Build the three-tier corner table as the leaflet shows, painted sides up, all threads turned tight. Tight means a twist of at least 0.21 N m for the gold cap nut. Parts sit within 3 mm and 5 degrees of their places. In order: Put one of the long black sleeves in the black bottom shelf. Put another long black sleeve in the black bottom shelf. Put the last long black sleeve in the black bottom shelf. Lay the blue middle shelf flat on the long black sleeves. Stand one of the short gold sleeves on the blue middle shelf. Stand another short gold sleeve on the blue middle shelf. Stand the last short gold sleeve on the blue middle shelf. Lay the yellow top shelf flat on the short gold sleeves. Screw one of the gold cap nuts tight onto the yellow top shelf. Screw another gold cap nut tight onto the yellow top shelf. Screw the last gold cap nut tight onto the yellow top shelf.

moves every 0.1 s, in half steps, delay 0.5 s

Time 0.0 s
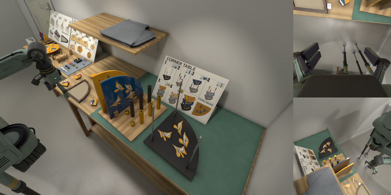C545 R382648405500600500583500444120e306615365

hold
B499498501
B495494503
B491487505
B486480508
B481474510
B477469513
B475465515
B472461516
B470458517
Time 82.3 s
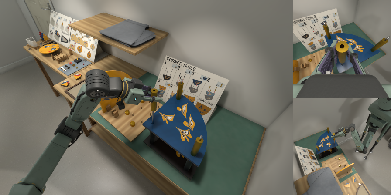C545 R508617363576555533539502408024e410657351

R501524498
R500508500
hold
hold
R500500500500500500520
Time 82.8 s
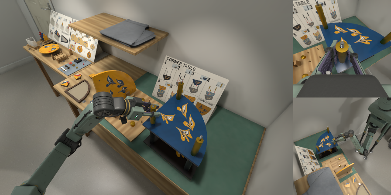C545 R508638363576555533539501408024e405674347

hold
hold
hold
hold
hold
hold
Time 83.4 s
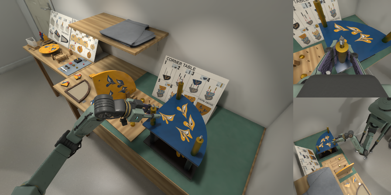C545 R508639363576556533539501408027e404675347

hold
R479486490
R457472482
R442466482500496500500
R438474489500492500500
R421496506502482501500
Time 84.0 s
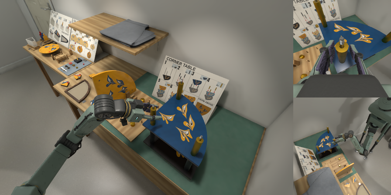C545 R508639363576556533539501408044e404675347

R398516523503470503500
R382534539504462501500e423536479
R382542546506460500500e418548469
R380550550508464497500e421562454
R382554552511468496500e423580439
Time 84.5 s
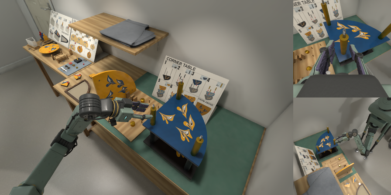C545 R494633360574555538544502410044e397673347

R385558554512474495500e429594420
R389560555515478492500e441604400
R391564559518484489500e458616374
R398564560522492487500e485616361
R399566566524496484500e511610352
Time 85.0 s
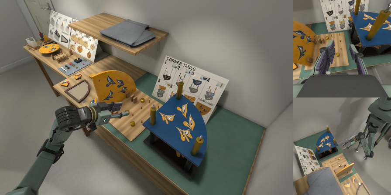C545 R463644372559550563570506429044e377688337

R408564571525502480500
R421560583525508474500
R439550590526512470500
R461532582522512469500
R482516564515510473500
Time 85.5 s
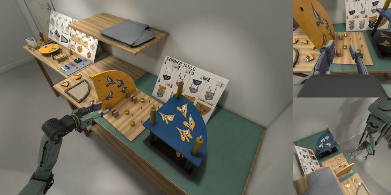C545 R436660388556532576579508439044e369717306

R497504537507506485500
hold
hold
hold
hold
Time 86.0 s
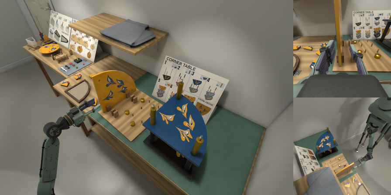C545 R423671408567502574574501433044e374725292

hold
R520500520
R539500541
R554500557
R556498561
R557498562e494470556
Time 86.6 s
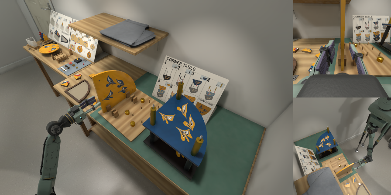C545 R423671410568500574574500432044e374725293

R556500561e497468556
R548500552
R537498540
R519500521
R506500508
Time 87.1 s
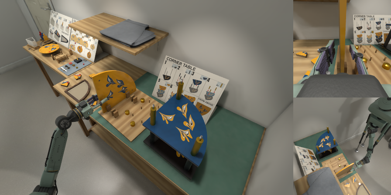C545 R434671422568500573573500432044e373719305

hold
R502500501501500498460
R502500501501500498460
R500502500500500500460
R502502501500500500462
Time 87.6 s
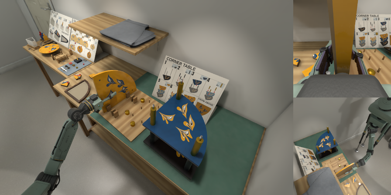C545 R443671432568500573573500432044e373714313

hold
hold
hold
hold
hold
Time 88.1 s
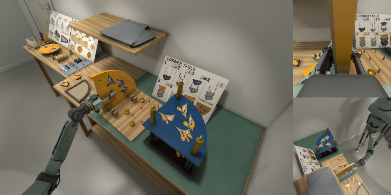C545 R443671432568500573573500432026e373714312

hold
R500476500
R500452500
R500426500
R498418496503500497500
